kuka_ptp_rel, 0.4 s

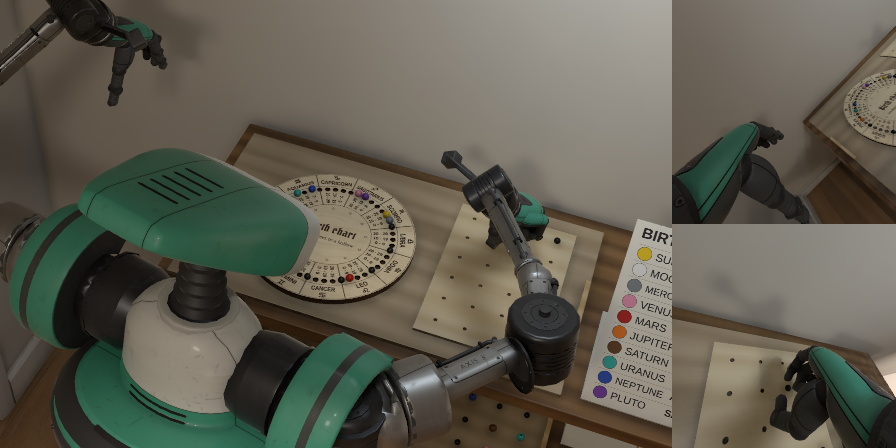R joints 102 35 -98 78 57 -68 73, 683 -188 44, 0 1 -100, 94 -35 0, 11, tips 18 28 106, 18 65 108, 6 43 74, -10 40 66, -22 39 60. L joints 100 93 -53 116 91 -89 23, 431 397 286, 0 1 -100, -100 0 0, 96, tips 15 12 123, 21 -106 124, 4 -106 125, -13 -107 122, -28 -104 102. Torso joints 189. Base. Camera -614 -561 1414, 61 33 -72, 53 -85 5

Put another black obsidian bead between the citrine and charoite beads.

R: PTP_REL {A1 -1.52, A2 2.08, A3 0.53, A4 -2.66, A5 1.41, A6 4.84, A7 -7.34}
R: GRIP(11.6)
L: PTP_REL {A1 -0.17, A2 0.05, A3 -0.19, A4 0.08, A5 -0.09, A6 0.24, A7 0.03}
SET_torso({t1 1.2})
